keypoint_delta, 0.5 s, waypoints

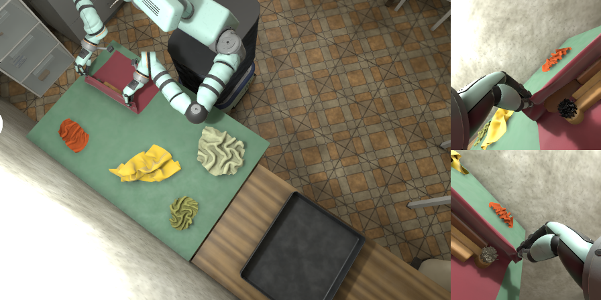R -632 1179 646, -25 90 -36, -51 -44 -74, 0, tips 12 33 105, 18 38 104, 3 40 106. L -427 1181 512, -27 88 -38, 50 47 73, 0, tips 10 -35 104, 18 -40 105, 2 -42 107. Base. Camera 1245, -1 97 25, 100 1 0

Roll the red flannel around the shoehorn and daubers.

R499501501t506535480i497480488m502486491 L507505509498498496494492491t508466480i496521487m503515491 B500500500
